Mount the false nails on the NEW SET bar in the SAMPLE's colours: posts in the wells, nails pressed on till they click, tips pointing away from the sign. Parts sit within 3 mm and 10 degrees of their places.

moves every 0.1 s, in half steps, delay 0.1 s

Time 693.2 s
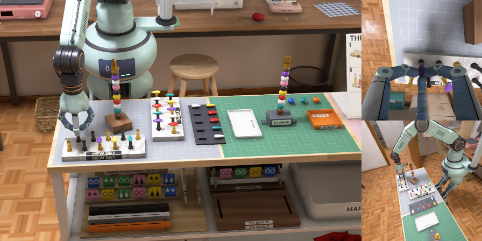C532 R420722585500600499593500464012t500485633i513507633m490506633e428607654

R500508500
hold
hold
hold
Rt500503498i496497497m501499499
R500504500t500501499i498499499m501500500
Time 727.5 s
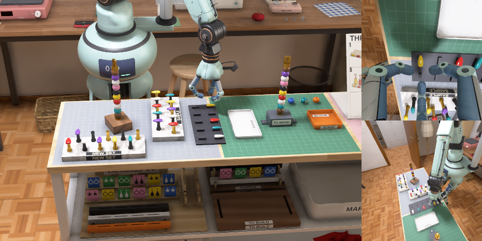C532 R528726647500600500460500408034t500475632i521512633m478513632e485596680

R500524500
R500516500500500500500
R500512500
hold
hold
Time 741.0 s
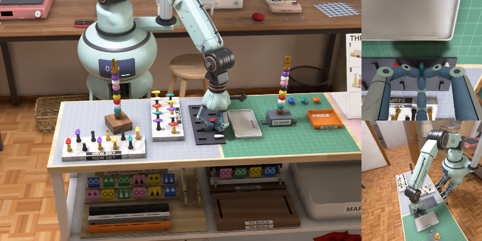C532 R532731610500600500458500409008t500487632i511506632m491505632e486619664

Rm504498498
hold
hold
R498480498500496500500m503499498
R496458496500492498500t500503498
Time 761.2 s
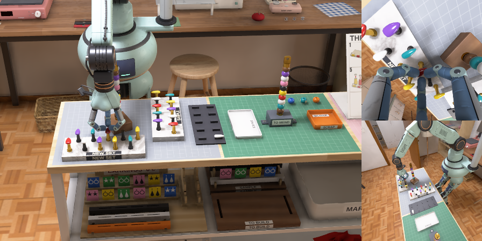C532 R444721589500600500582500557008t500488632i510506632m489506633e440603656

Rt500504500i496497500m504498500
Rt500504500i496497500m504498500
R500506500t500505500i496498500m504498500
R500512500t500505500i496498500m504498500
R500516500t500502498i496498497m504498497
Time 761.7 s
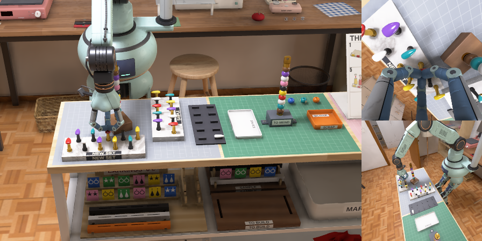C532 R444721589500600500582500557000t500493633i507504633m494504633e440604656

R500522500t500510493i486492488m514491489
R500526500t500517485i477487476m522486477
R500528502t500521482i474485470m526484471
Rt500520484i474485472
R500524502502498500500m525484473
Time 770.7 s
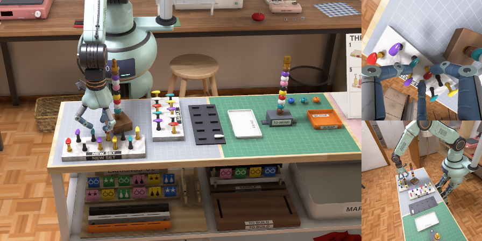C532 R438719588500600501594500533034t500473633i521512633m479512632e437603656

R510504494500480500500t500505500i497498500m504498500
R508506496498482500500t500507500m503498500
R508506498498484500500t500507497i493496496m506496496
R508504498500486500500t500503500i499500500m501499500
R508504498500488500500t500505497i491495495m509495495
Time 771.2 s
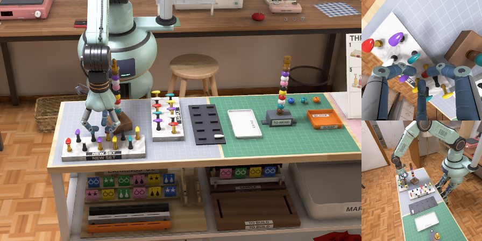C532 R441720588500600500588500548020t500481631i515509631m484509631e438604655

R506502500500490500500t500498501i502501501m499501501
R506500500500492500500t500499501i503502502m498502502
R506498500500494500500i505503503m495503503
R504498500500494500500
R504498502
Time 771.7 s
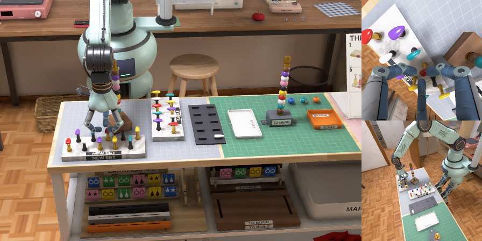C532 R442720587499600500584501554023t500480632i517510632m483510632e439604655

R504500502500496500500
R504500502500496500500
R504500502
R506498502500498500500
R506500504
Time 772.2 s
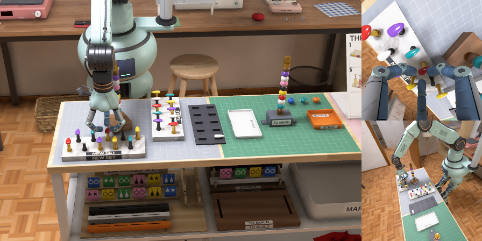C532 R443720588499600500582501557024t500480632i517510633m483510632e440604656

R502500502500498500500
R500500500
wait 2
R498502502t500505500i496497500m504498500
R498504502
R498502500500500498500t500505500i496497500m504497500
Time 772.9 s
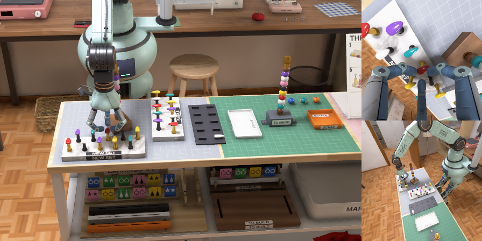C532 R444721589499600500582501557020t500483632i515509633m484509633e440604656

Rt500504500i495498500m504497500
Rt500504500i495498500m504497500
Rt500504500i495498500m504498500
Rt500504500i496497500m504498500
Rt500504500i496497500m504498500
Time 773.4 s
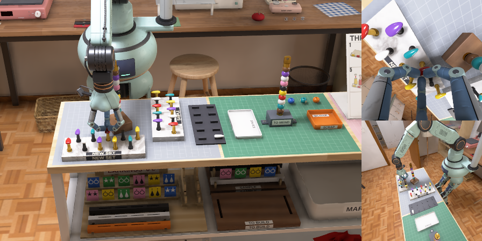C532 R443721589500600500582500557006t500489632i509505633m490506633e439604656

R500506500t500504500i496497500m504498500
R500512500t500505500i496498500m504498500
R500516500t500501499i497499498m502499498
R500518500t500502498i496498497m504498497
R500524500t500506496i491495494m509495494
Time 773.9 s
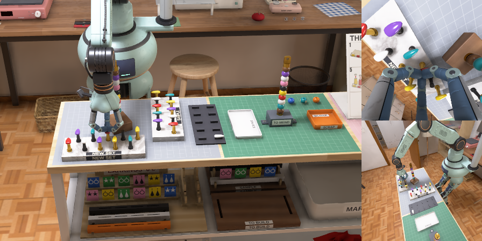C532 R443722589500600500582500557000t500493632i506504633m492504633e439605655

R500528500t500514490i481489484m519489484
R500528500502498500500t500520484i474485473m526486473
R500524500t500520484i474485472m526485472
R500512502m526485473
R500500502
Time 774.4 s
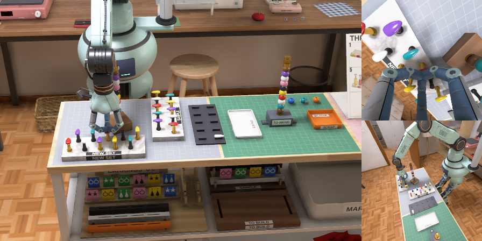C532 R443723588500600500581500558000t500495630i505504630m494504631e439605655

R500500500
Rm525485471
hold
R500502500
hold
R500508500
R500514500
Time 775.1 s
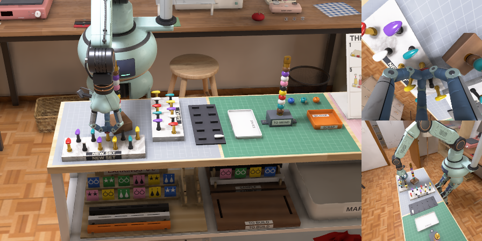C532 R444722588500600500581500558000t500495631i505503632m494503632e439605655

R500520500
R500526502
R500532502
R500538502
hold
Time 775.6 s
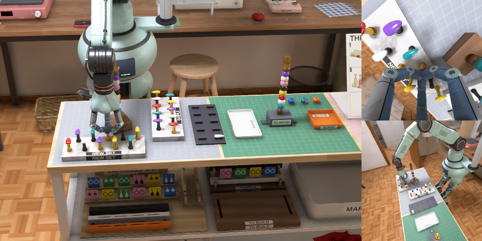C532 R444722588500600499581500558000t500495631i505504631m494504631e439605655

R500534502m525485472
R500518502
R500502500
R500500500
hold
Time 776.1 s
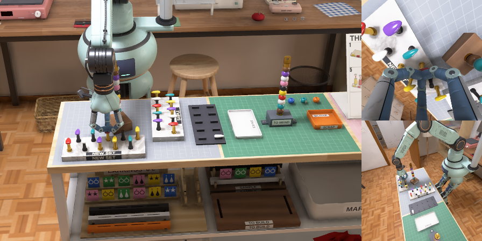C532 R444722588500600500581500558000t500495631i505503631m494503632e439605655

hold
hold
R498510500
R498518500
R500526500
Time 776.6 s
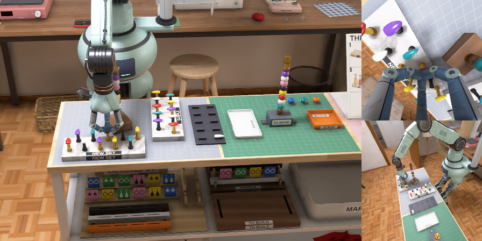C532 R443722588500600500581500558000t500495631i505503631m494503631e439605655

R500534500
R500542502
R500548502
R500550502
R500544502
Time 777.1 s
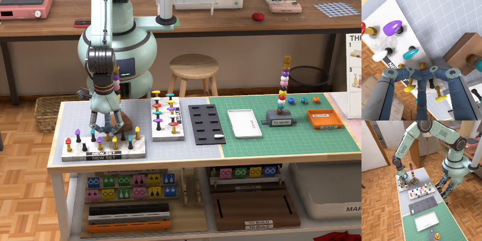C532 R444723588500600499581500558000t500495630i505504630m494504630e439605655

R500524502i474484473m525485473
R500502500
R500498500
Ri474484471
Rm525485471
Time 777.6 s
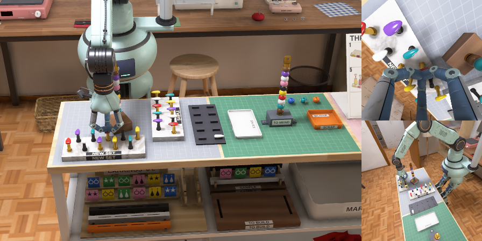C532 R444722589500600500581500558000t500495631i505503632m494503632e439605655

hold
R500498500t500519483i474485471m525486472
R500478500t500509493i484490487m516491487
R498460500500502500500t500483510i510505508m491505508
R492472504500512500500t500465514i531518514m469518514
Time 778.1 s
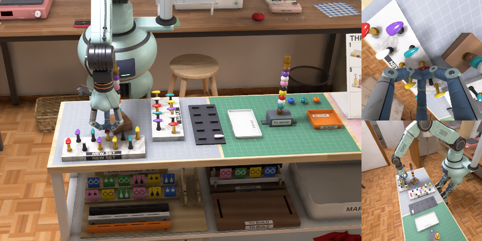C532 R443717589500600500582500558000t500492633i506503633m494503634e439602657

R486494506500524500500t500463514i534520513m467520513
R482502508500534500500t500474507
R480504508500540500500t500489502m488507502
R482504508500536500500
R486504506500528500500
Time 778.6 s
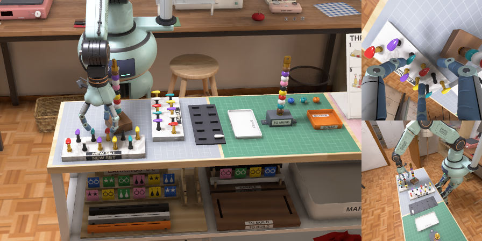C532 R439717590501600500595499530074t500455647i539523646m461523647e437600658

R490504504500518500500
R492502504500512500500
R494502504500508502500
R496502502500506502500
hold
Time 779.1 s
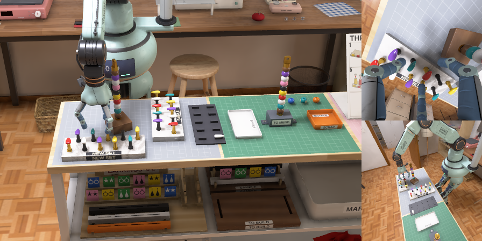C532 R437717591500600500598500518075t500454647i539523646m461523647e436600658

hold
R498508500
R498516500
R498518500
R500514500
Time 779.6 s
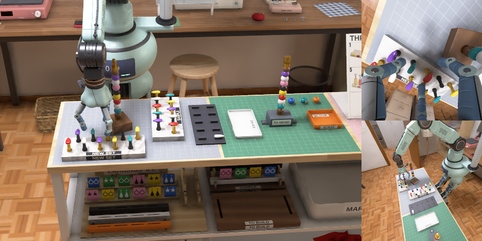C532 R436720591500600500598500518075t500454647i539523646m461523647e436601657

R500508502
R500502504
R500500504
R500500504
hold
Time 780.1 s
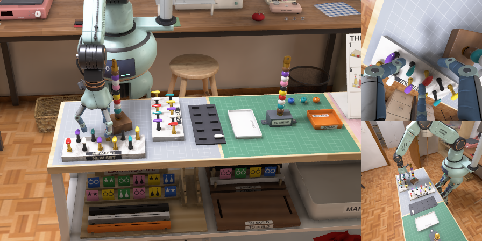C532 R436721592500600500598500518075t500454647i539523646m461523647e436601657

R500500502
R500494500
R500490498
R500492498
R500494500
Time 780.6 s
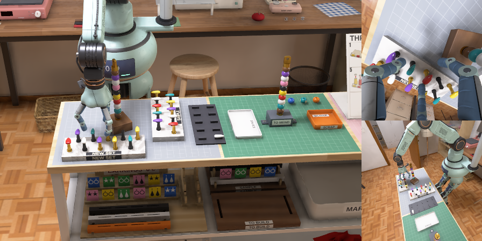C532 R436719592500600500598500518075t500454647i539523646m461523647e436600658

hold
hold
hold
R512494488500504500500t500508493i490494488m510494487
R527486475500508500500t500512488
R545478459500512500500t500513487i489494488m510494488
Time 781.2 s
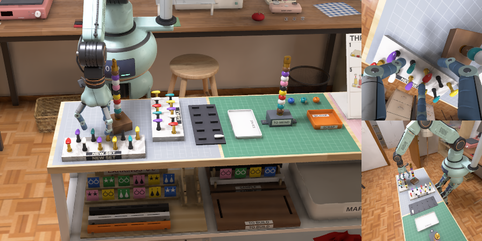C532 R438718590500600500599500516062t500459643i533519641m467519641e437601657

R559472447500518500500t500511492i490494495m509495495
R569468441500522500500i496498498m504498498
R575468444500524500500i495497499m505497499
R585474456498528500500t500502500
R593482474498530498500t500496502i496497498m504498498
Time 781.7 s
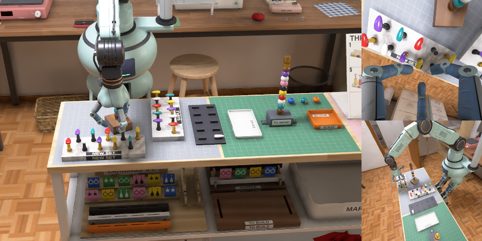C532 R456710576500600500600500497038t500473633i523513633m477514633e447610653

R598490492500530498500t500506496i486492492m514492492
R602498506500530500500t500506497i495497498m505497498
R602504518498532500500t500513493i490495494m510494494
R599508526498534500500t500499502i507504505m493504505
R597510534500534500500
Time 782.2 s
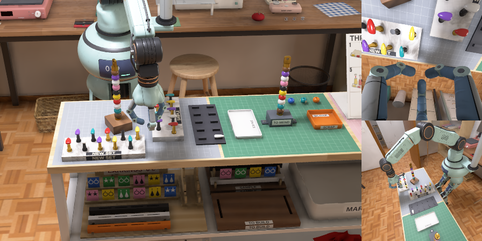C532 R484709577500600500594500467016t500481629i512507627m487507627e460614654

R595512536500534498500
R595514536500532498500
R593514538500532500500i502501500
R593512538500530500500
R593514536500530498500
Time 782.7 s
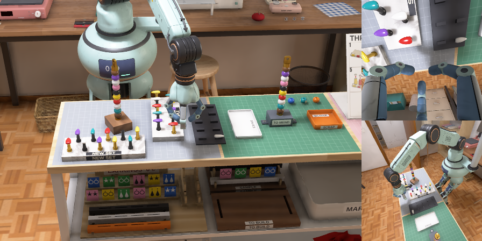C532 R510712587500600500580500439033t500475633i521512633m479512633e474616658

R593520536500528498500
R589526534500526500500
R575538530500522500500
R558550523500518500500
R534550513500512498500
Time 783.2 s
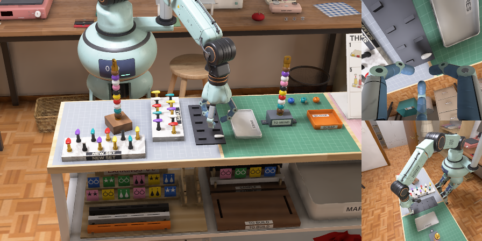C532 R533720597500600500563500422033t500475633i521512633m479512633e486627661

R516546506498508498500
R504536502
R500524500
R498516498
R498512500
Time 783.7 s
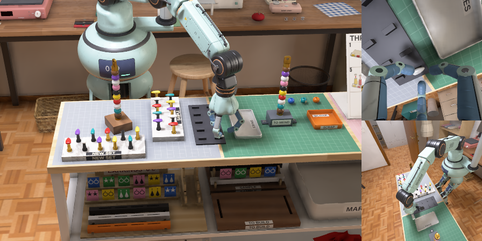C532 R537730598500600499559499419033t500475633i521512633m479512633e488632660

hold
hold
hold
R498508500502500500500t500506500i496498500m505497500
R498514500
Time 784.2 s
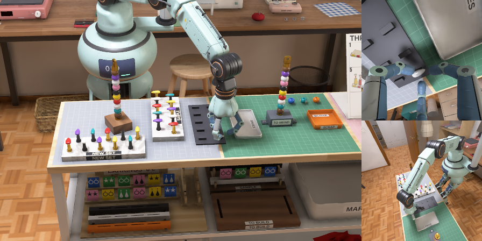C532 R537731598500600500559500419031t500477633i521512633m480512633e488633660

R498512500i496498500
R500506500500500502500t500504500i496497500m505497500
R500504500i496497500m505497500
Rt500504500i496498500m505497500
Rt500504500i495498500m505497500
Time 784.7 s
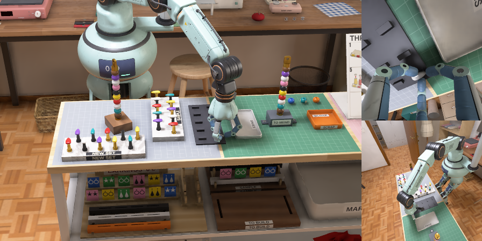C532 R536733598500600500559500419016t500484633i515508633m487507633e488635660

Rt500500499i495498500m501500500
Rt500501499i498499499m502498498
R500500500t500503497i496498496m505497495
R500494500
R500488500t500504498i497498498m505497497
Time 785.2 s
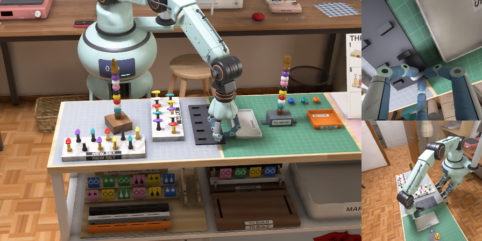C532 R536733598500600500559500419011t500485632i511507631m489507632e488634660

R500488500i498498499
R500492500m504496498
hold
R500498500
hold
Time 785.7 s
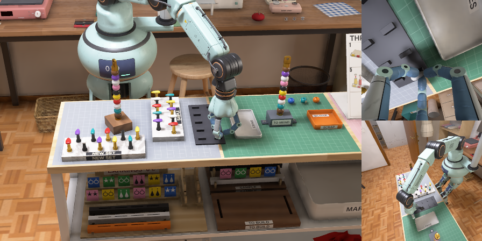C532 R536731598500600500559500419011t500485632i512506632m490507633e488633660

hold
R500480498500496500500
R498456496500490500500m503495497
R490440492500482500500
R480436484502476500500
R469450473502474500500
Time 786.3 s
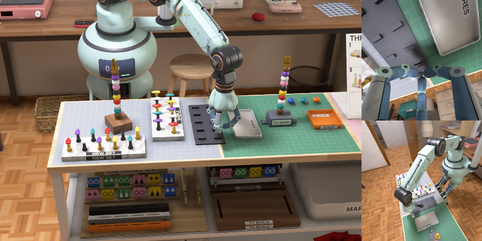C532 R535721596500600500566500425011t500485632i511506632m489507633e485627661

R461470465500472500500i498499499
R449488461500470500500
R439498463500466500500m504495496
R433500469500464500500
R432500477500464500500
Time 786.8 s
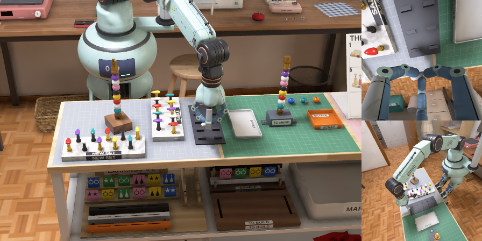C532 R521715587500600500586500448011t500485632i511506632m489507633e477624656

R432498485500464500500
R430500489502464500500
R432500493502464500500i499499499m504494496
R432500495500462500500
R432498495500462500500
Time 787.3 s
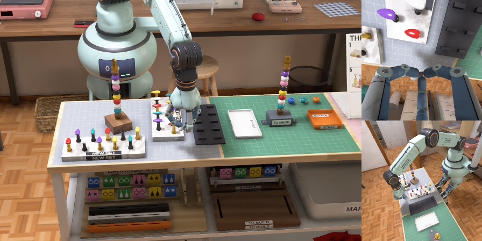C532 R502715583500600501598500481011t500485632i511506632m489506633e467617655

R432500497500464500500
R430500497500464500500
R430500499500462500500
R428500503500462500500
R426500506500464500500
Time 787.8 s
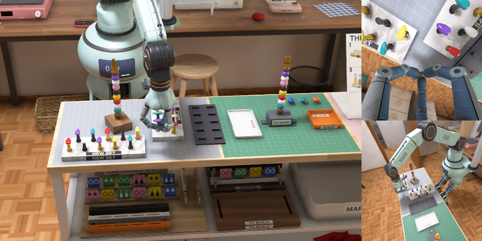C532 R483715582501600500599499517011t500485632i511506632m489506633e457611655

R424498514500464500500
R424500522500464502500
R427500531500468502500
R437502537502472500500
R451510533502478500500
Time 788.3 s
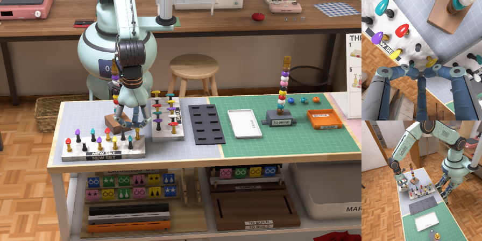C532 R462715588500600500588500547011t500485632i511506632m489506633e448602658

R465520525500484500500
R482522512500492500500
R494520504
R500516500
R500512500
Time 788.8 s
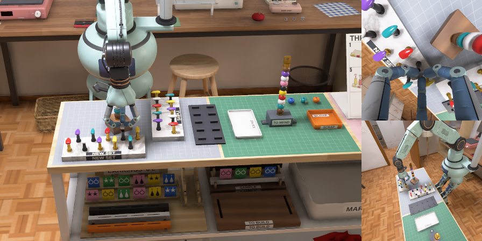C532 R456720592500600500583499556011t500485632i511506632m489506633e445602658

hold
hold
hold
R502504502500494500500
R502510502500490500500
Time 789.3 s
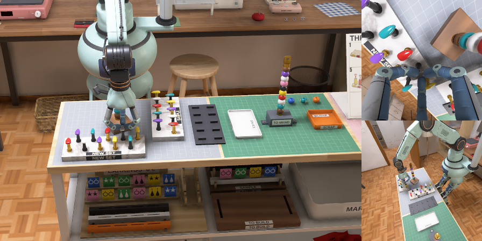C532 R456721592500600500583500556011t500485632i511506632m489506633e445602657

R500510502i499500500
R500506502500498500500
R500504500
R500502500
hold
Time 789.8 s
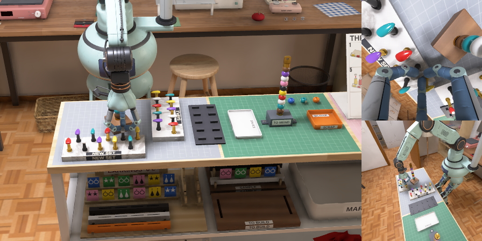C532 R456723593500600500580500560011t500485632i511506632m489506633e446603657

hold
R500502500t500502499i500499500m503496497
Rt500501500i500499500m501499499
Rt500499500i501501500m499501500
Rt500497500i503502500m497502500
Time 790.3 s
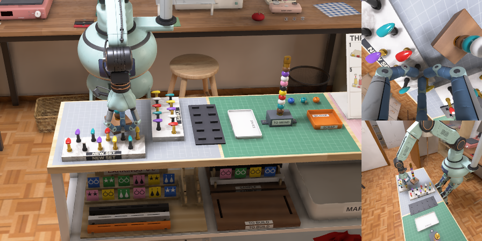C532 R456723593500600500580500560011t500485632i512506632m489507633e446603657

Rt500495500i504503500m495502500
hold
R500494500t500498500i503502500m496502500
R500488498
R498488490i501501501
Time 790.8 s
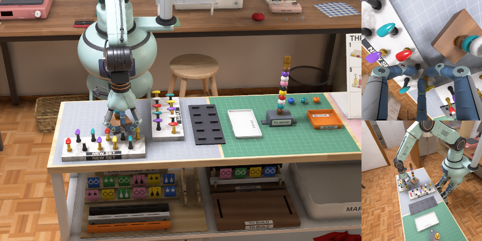C532 R456722593500600500580500560022t500480632i516509632m484509633e446603657

R498492482
R500496484
hold
R500500498
hold
hold
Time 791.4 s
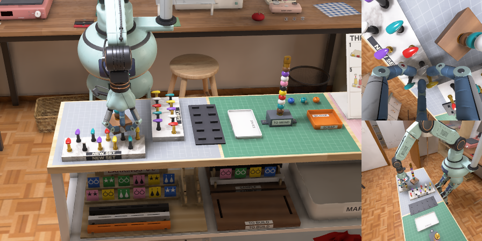C532 R456721590500600500580500560023t500480632i517510633m483510633e445604656

R500496500500492500500t500505500i495497500m504497500
R500494500500484500500
R500496500500482500500t500505500m504497500
R500500500500482500500t500504500i495497499m505497499
R500500500500482500500t500504500i495497500m505498500
